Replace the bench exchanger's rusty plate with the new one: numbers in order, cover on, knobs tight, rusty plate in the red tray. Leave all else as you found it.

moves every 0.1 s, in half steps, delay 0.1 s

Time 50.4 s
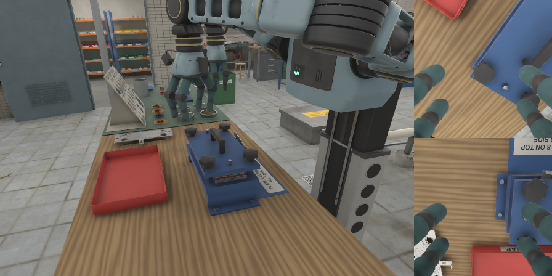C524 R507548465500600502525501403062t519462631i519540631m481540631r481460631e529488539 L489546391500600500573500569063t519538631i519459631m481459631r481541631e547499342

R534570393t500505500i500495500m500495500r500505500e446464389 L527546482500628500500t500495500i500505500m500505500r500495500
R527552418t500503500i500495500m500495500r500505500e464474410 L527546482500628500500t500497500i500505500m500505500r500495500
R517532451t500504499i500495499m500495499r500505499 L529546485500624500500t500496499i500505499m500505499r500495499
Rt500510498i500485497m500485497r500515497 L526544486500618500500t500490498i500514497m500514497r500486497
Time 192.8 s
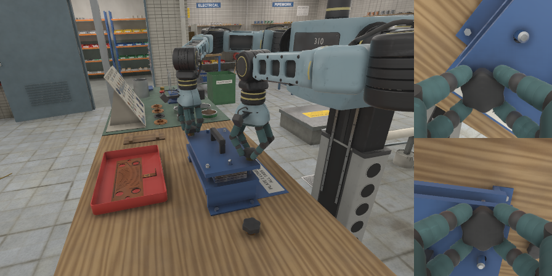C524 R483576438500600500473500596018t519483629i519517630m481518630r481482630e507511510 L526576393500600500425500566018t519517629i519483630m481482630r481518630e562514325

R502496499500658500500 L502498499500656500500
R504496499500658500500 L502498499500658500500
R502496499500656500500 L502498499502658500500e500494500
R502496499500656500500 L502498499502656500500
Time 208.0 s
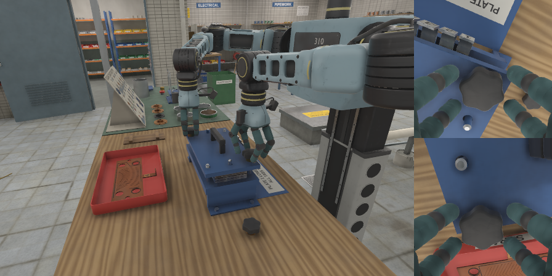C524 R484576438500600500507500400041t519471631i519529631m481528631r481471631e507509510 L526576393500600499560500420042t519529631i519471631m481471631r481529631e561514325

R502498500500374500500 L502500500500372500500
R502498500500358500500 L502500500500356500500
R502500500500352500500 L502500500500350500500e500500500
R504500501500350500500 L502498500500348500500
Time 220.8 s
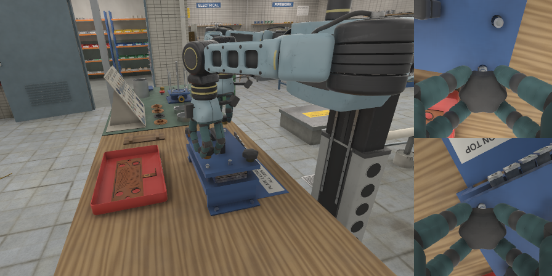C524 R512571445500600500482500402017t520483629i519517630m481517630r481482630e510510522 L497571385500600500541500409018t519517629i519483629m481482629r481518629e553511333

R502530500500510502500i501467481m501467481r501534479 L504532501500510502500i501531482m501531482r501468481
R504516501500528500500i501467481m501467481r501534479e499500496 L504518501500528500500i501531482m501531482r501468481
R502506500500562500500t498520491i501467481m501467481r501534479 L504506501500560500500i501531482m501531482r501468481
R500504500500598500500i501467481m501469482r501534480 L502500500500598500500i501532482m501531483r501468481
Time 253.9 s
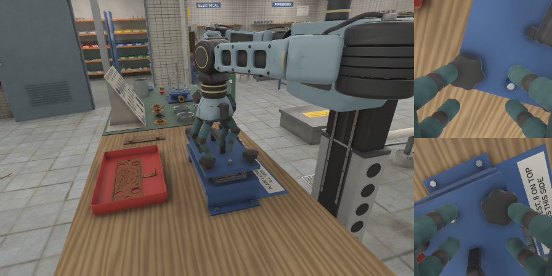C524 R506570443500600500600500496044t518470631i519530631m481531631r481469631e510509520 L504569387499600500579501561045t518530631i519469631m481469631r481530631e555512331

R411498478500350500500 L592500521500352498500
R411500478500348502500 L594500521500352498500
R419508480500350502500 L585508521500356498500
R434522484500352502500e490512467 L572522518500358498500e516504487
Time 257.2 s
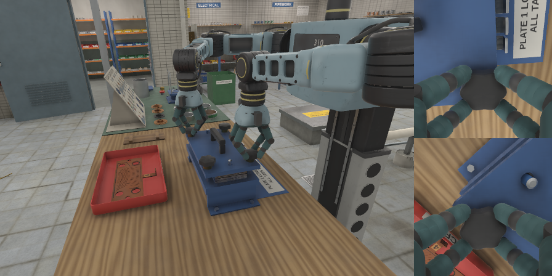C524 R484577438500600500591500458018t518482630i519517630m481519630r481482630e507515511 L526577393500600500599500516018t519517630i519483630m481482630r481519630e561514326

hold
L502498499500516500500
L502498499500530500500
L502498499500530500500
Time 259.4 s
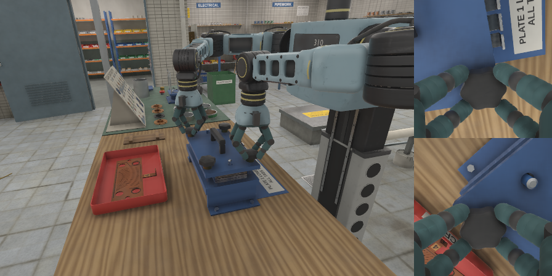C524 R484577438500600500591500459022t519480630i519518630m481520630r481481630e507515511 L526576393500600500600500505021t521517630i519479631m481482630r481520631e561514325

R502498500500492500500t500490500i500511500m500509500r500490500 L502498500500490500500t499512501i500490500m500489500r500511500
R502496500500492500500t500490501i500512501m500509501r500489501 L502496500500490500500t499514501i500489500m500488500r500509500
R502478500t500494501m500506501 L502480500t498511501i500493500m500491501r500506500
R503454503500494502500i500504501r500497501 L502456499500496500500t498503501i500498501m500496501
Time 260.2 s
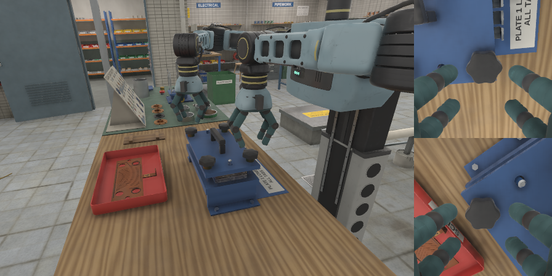C524 R485564440500600499596500471045t519470631i519531631m481530631r481470631e507510513 L526564391500600500598500518044t519530631i519470631m481469631r481530631e563509325

R564458631502396500500 L500454385500394500500
R567472636502392499500 L500468378498388500500
R559480618502406499500 L501478395498402500500
R547486592502426499500 L501486420498426500500
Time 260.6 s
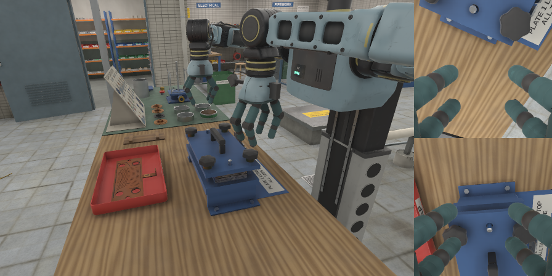C524 R494556460499600499597501524045t519470631i519530631m481530631r481470631e515508531 L525556373500600501575500566044t519530631i519470631m481470631r481530631e576507318

R529492557502454499500 L500492451498454500500
hold
L500498490
hold
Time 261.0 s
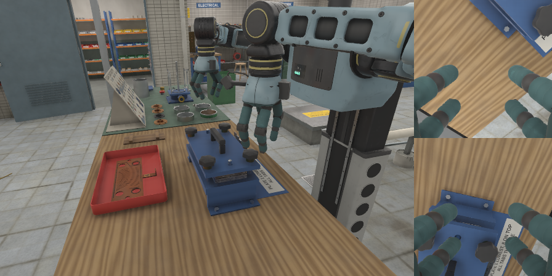C524 R499555469500600500588500548044t519470631i519530631m481530631r481470631e523509541 L525555365500600500555500583044t519530631i519470631m481470631r481530631e583508315

hold
hold
hold
hold
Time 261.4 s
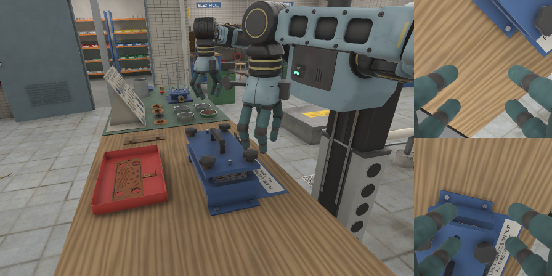C524 R499555469500600500587500548044t519470631i519530631m481530631r481470631e523509541 L525555365500600500555500584044t519530631i519470631m481470631r481530631e583508315

L501500502
hold
hold
L502500500
hold
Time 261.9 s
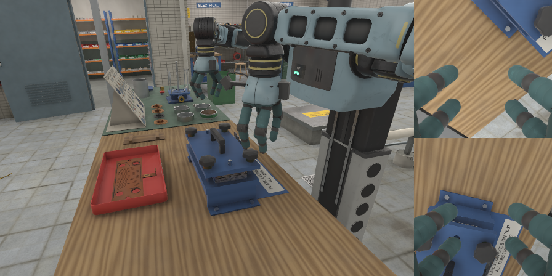C524 R499555469500600500587500548044t519470631i519530631m481530631r481470631e523509541 L525555365500600500555500584044t519530631i519470631m481470631r481530631e583508315

hold
hold
hold
hold
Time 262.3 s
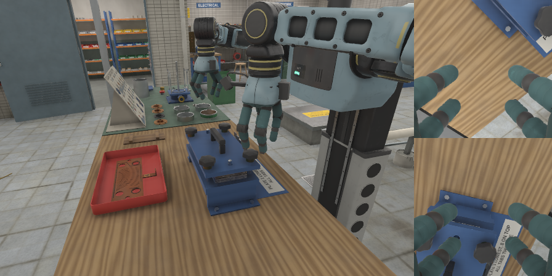C524 R499555469500600500588500548044t519470631i519530631m481530631r481470631e523509541 L525555365500600500555500584044t519530631i519470631m481470631r481530631e583508315

hold
hold
hold
hold
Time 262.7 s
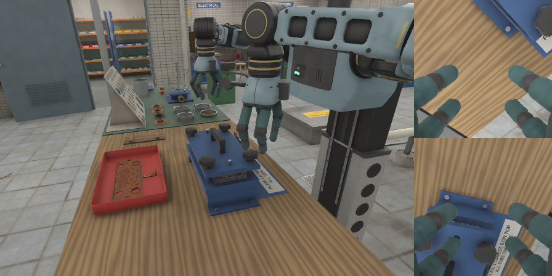C524 R499555469500600500588500548044t519470631i519530631m481530631r481470631e523509541 L525555365500600500555500584044t519530631i519470631m481470631r481530631e583508315

done
